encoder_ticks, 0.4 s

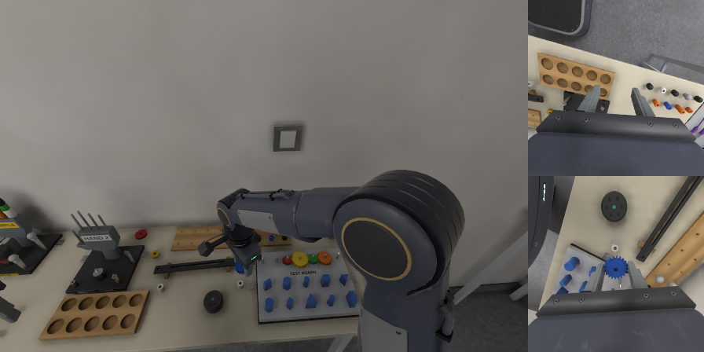R joints -51 36 -18 99 -6 58 96, 391 20 101, 0 1 -100, 84 55 0, 42. L joints 55 4 8 94 -15 68 -34, 286 534 152, 0 0 -100, -15 99 0, 57. Torso joints 410. Base. Camera 58 -7 659, 79 -8 -60, -9 -100 0
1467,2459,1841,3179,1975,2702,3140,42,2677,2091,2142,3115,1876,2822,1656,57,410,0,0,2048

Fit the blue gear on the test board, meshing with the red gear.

1590,2421,1803,3202,1951,2679,3011,32,2677,2092,2142,3114,1876,2822,1656,57,410,0,0,2048
